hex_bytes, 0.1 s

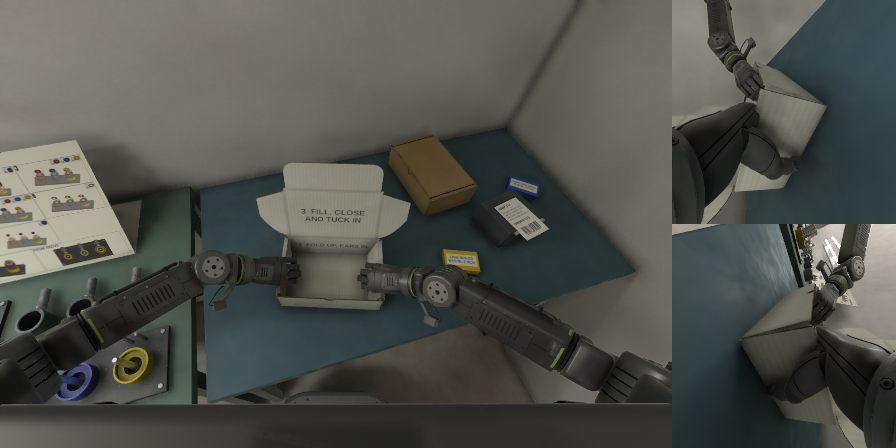R 92 684 292, -12 87 49, -99 -12 -3, 26, tips 12 17 105, 17 56 105, 3 57 105, -10 54 103, -24 55 92. L -126 680 306, 19 87 45, -98 13 17, 27, tips 15 -20 104, 18 -59 105, 3 -59 104, -10 -62 103, -24 -64 92. Base. Head 0 56. Camera 704, 0 83 56, 100 0 0

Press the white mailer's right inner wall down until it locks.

7EC7FE7EA80080080093E8008008008008008008008008008008188008068138017CF7F67B580080080096B800800800800800800800800800800800800800800800800800800800800
